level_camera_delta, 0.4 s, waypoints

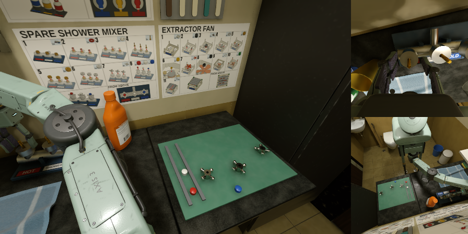R -542 382 389, 0 100 0, 99 0 13, 58. Base. Head -13 34. Camera 488, 0 57 83, 100 0 0

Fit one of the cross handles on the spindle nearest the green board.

R530461467500493500496 B500500500 E501500
